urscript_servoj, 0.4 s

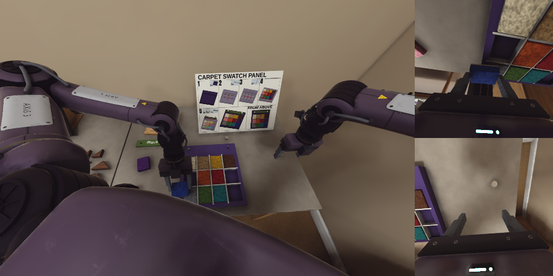R joints 112 35 -121 101 -69 14 -53, 489 -175 942, 0 0 -100, 44 -90 0, 84. L joints 100 63 -121 133 -68 17 7, 227 183 898, -43 -22 -87, 49 -87 -3, 63. Torso joints 736. Base. Head 22 55. Camera 123 28 1436, 54 21 -82, 37 -93 0
servoj([1.9486, 0.6173, -2.1175, 1.7597, -1.1977, 0.2411, -0.9200]) # right
rq_move(61) # right
servoj([1.7422, 1.0970, -2.1104, 2.3274, -1.1948, 0.2992, 0.1260]) # left
rq_move(108) # left
set_torso([0.736])
set_base([0.000, 0.000, 0.0000])
set_head([0.3801, 0.9519])

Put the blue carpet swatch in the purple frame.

servoj([1.9500, 0.6180, -2.1170, 1.7606, -1.1985, 0.2418, -0.9199]) # right
servoj([1.6686, 1.1017, -2.0160, 2.3782, -0.9999, 0.2108, 0.6577]) # left
rq_move(136) # left
set_base([0.000, 0.000, -0.0001])
